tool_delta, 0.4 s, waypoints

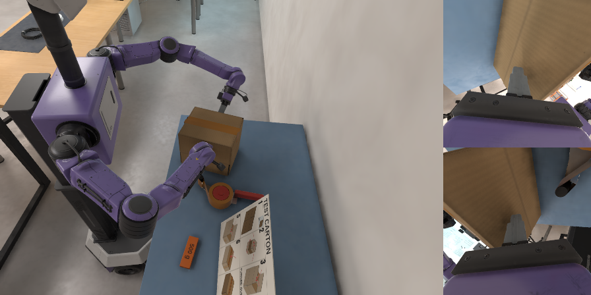R -29 892 726, -1 77 64, -36 60 -72, 0. L 40 893 972, -35 76 -54, -7 -60 -80, 0. Base. Camera 1054, 4 76 65, 100 -6 0

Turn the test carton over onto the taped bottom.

R498481508499501499500 L499518506501502502500 B500500500
